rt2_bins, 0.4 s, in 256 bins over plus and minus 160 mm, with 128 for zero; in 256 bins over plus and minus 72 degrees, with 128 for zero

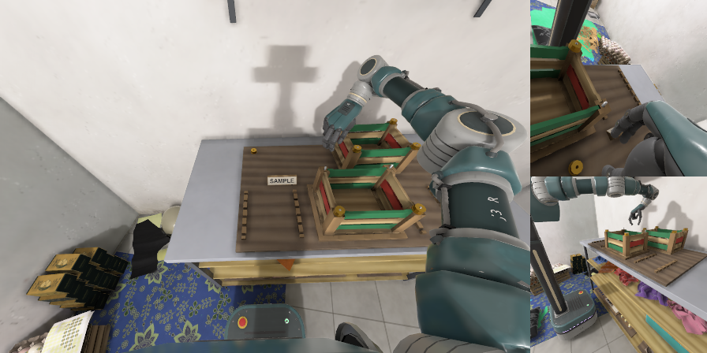R 592 -269 990, 0 0 -100, -57 82 0, 37, tips 15 21 125, 24 72 126, 6 73 125, -10 40 66, -21 39 59. Base. Camera 120 -20 1392, 64 -1 -77, -2 -100 -1

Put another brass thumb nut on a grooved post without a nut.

0 121 131 88 128 128 128 157 128 128 128 128 128 128 128 128 128 128 128 128 128 128 128 128 128 128
